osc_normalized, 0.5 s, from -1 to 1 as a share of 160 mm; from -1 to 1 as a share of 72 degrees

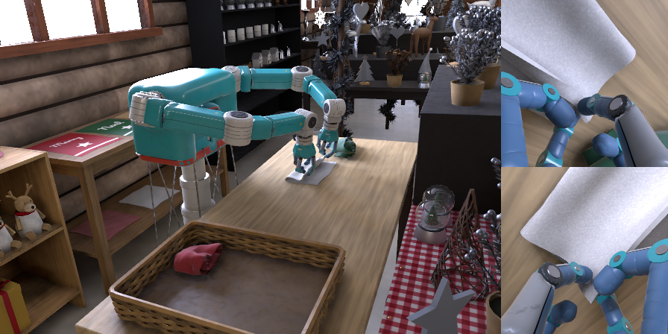R 458 77 845, -8 13 -99, 100 -3 -9, 1, tips 0 1 118, 19 0 91, 0 15 125, -19 0 91. L 469 291 844, -23 13 -97, -97 2 23, 1, tips 0 1 119, 19 0 91, 0 -14 125, -19 0 91. Base. Camera 988 -1302 1445, -45 82 -36, 89 46 -7

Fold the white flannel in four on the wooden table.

[0.106, -0.004, -0.071, 0.001, -0.055, -0.005, 1.00, 0.000, 0.000, 0.000, 0.000, 0.000, 0.000, 0.000, 0.000, 0.000, 0.000, 0.000, 0.000, 0.105, -0.003, -0.075, -0.012, -0.097, -0.008, 1.00, 0.000, 0.000, 0.000, 0.000, 0.000, 0.000, 0.000, 0.000, 0.000, 0.000, 0.000, 0.000, 0.000, 0.000, 0.000]
